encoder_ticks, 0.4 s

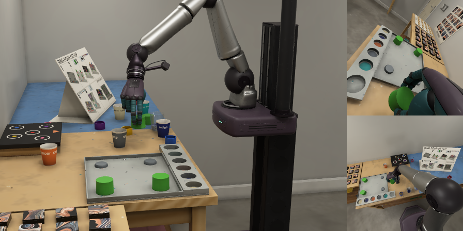R joints -2 23 13 103 41 44 -89, 485 202 958, -1 0 -100, 26 97 -1, 42, tips 15 18 125, 24 75 126, 6 75 125, -10 42 56, -22 41 51. Torso joints 630. Base. Camera 686 1822 1399, -19 -95 -25, -98 19 1
2025,2309,2191,3217,2514,2551,1032,42,15,18,125,24,75,126,6,75,125,-10,42,56,-22,41,51,630,0,0,2048

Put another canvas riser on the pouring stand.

1868,2391,2224,3183,2492,2398,1162,27,16,33,122,23,67,124,6,68,123,-10,42,56,-21,41,51,630,0,0,2048
